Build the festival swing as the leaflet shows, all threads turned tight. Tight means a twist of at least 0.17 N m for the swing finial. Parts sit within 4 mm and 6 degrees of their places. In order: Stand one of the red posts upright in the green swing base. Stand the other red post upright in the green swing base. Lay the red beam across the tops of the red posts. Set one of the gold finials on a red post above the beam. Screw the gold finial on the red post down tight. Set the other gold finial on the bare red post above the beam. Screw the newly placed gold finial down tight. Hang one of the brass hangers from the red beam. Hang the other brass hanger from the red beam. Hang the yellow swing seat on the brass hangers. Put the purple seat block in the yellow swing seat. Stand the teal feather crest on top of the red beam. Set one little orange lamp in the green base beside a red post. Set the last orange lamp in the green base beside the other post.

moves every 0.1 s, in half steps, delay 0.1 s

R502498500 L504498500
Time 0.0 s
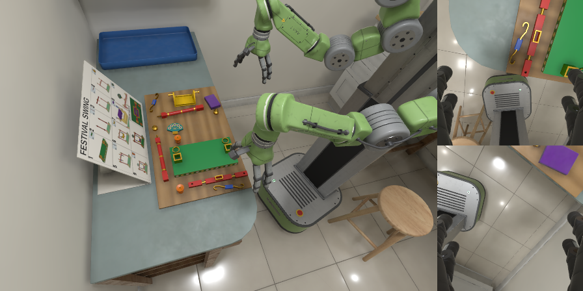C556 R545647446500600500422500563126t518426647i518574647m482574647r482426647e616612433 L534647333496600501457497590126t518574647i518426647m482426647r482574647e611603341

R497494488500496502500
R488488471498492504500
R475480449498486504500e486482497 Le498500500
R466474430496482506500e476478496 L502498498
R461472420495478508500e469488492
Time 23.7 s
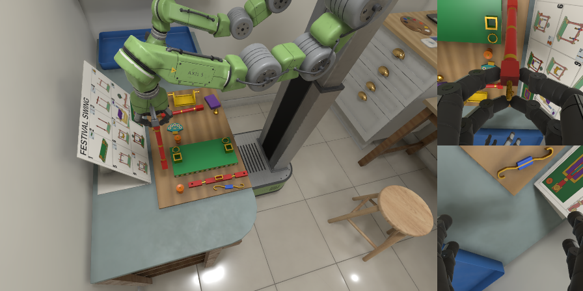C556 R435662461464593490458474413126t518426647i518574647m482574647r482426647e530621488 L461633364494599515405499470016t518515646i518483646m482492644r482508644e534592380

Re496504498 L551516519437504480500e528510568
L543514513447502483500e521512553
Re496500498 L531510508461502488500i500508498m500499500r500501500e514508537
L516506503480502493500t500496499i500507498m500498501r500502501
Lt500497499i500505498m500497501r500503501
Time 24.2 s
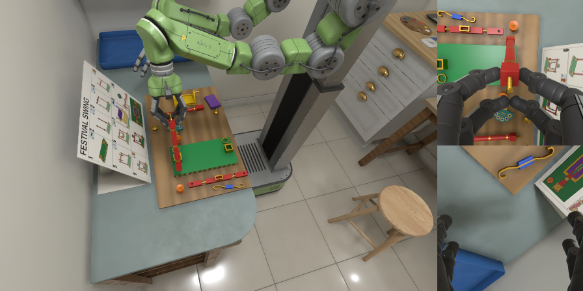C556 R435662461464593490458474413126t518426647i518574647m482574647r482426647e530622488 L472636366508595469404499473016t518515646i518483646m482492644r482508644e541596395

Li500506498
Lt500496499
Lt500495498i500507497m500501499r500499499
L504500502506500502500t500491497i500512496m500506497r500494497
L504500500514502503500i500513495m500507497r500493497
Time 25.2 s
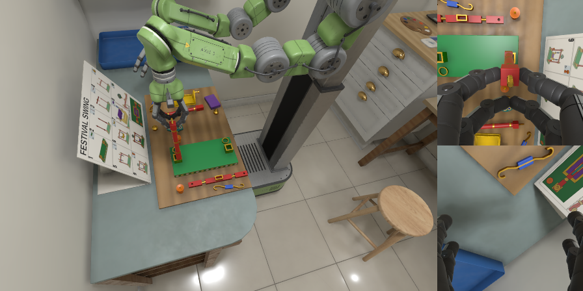C556 R435662461464593490458474413126t518426647i518574647m482574647r482426647e530622488 L472637366504599485403500475015t518515647i518484646m482494643r482506643e543595392

hold
hold
hold
L494504504500498500500
L490508507500496500500
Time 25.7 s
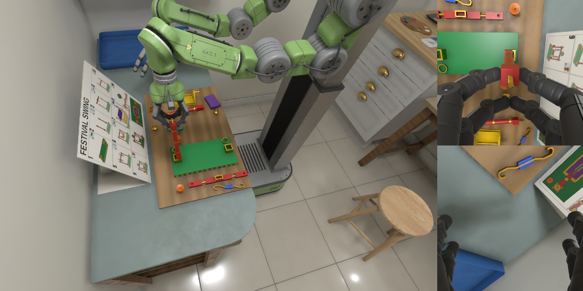C556 R435662461464593490458474413126t518426647i518574647m482574647r482426647e530622488 L472637366503599487403499474015t518515647i518484646m482494643r482506643e543595391

L494510506
L498510502
L502512500
L504510500
hold
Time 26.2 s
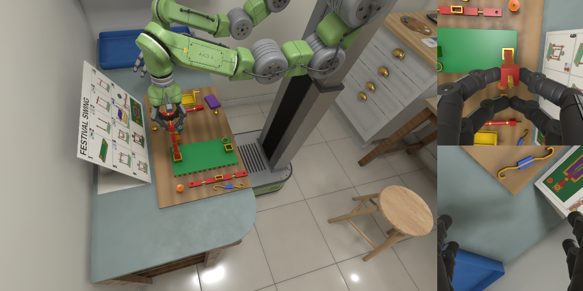C556 R435662461464593490458474413126t518426647i518574647m482574647r482426647e530622488 L471641367503599487404500473015t518515647i518484646m482494643r482506643e542596391

hold
hold
L506506500502502502500
L512514497502502504500
L512518495502502504500
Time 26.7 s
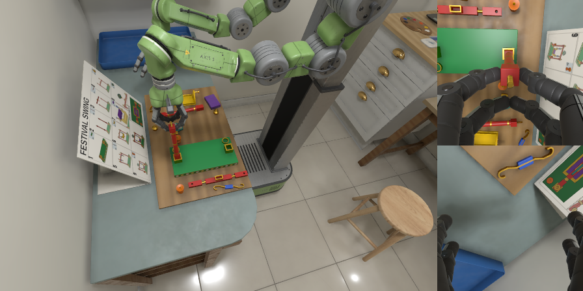C556 R435662461464593490458474413126t518426647i518574647m482574647r482426647e530622488 L471642366502599488403499474015t518515647i518484646m482494643r482506643e543597391

L506518498
L504512500500500502500
hold
L502502502t500489495i500516494m500507497r500493497
Lt500487494i500518493m500509496r500491496
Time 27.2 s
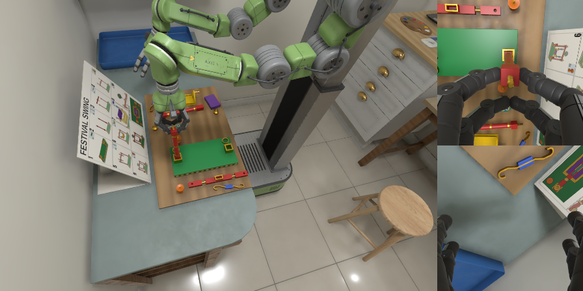C556 R435662461464593490458474413126t518426647i518574647m482574647r482426647e530622488 L472645366500599489403497474015t518515647i518484646m482494643r482506643e545600391

Lt500489496i500515495m500508497r500492497
Lt500497499i500505499m500502499r500498499
Lt500501500i500499500m500499500r500501500
Lt500502500i500499500m500498500r500502500
Lt500502500i500498500m500498500r500502500
Lt500502500i500498500m500497500r500503500
Lt500505500i500495500m500492501r500508501
